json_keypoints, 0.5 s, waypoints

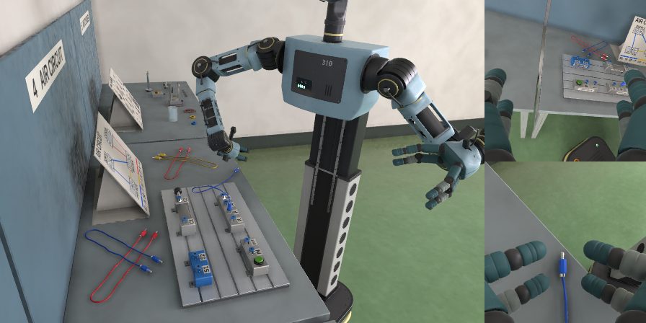R 121 -341 911, -75 -26 -60, -34 94 1, 30, tips 19 -23 109, 19 23 109, -19 23 109, -19 -23 109. L 373 432 1217, 68 -59 -44, -52 -81 28, 112, tips 19 66 131, 19 -66 131, -19 -66 131, -19 66 131. Base. Camera 1145 614 1586, -66 -60 -45, -68 73 4
{"right": {"points": [210.8, -309.8, 983.5, 129.0, -364.8, 910.7, 112.2, -318.2, 911.3], "thumb": [18.6, -22.9, 108.8], "index": [18.6, 22.9, 109.0], "middle": [-18.6, 23.0, 109.2], "ring": [-18.6, -23.1, 109.4]}, "left": {"points": [291.7, 502.5, 1269.4, 339.4, 378.8, 1235.7, 407.4, 485.3, 1198.5], "thumb": [18.5, 66.1, 131.0], "index": [18.6, -66.1, 131.0], "middle": [-18.6, -66.1, 131.0], "ring": [-18.6, 66.1, 131.0]}, "base": [0.0, 0.0, 0.000]}

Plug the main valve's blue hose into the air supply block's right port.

{"right": {"points": [210.8, -312.5, 938.7, 124.4, -374.2, 877.5, 105.6, -328.3, 877.9], "thumb": [18.6, -23.0, 108.8], "index": [18.6, 22.9, 108.9], "middle": [-18.6, 23.1, 109.1], "ring": [-18.6, -23.1, 109.3]}, "left": {"points": [292.2, 503.2, 1268.8, 340.0, 379.4, 1235.2, 408.0, 485.8, 1198.0]}, "base": [0.0, 0.1, 0.000]}
